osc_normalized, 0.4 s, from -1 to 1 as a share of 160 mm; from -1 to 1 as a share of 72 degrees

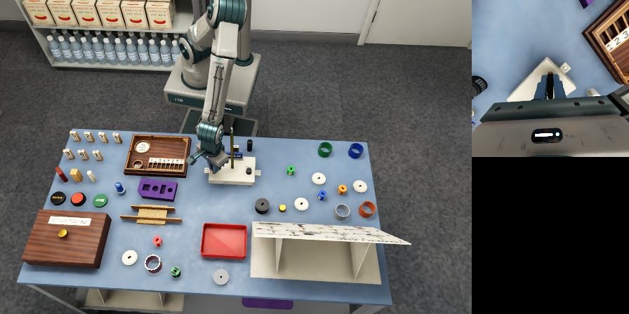R 461 162 66, 0 0 -100, -50 -87 0, 12. Base. Camera 1119 402 1234, -52 -12 -84, -23 97 0

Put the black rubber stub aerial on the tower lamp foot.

[0.000, 0.000, 0.003, 0.000, 0.001, -0.019, 1.00, 0.000, 0.000, 0.000]
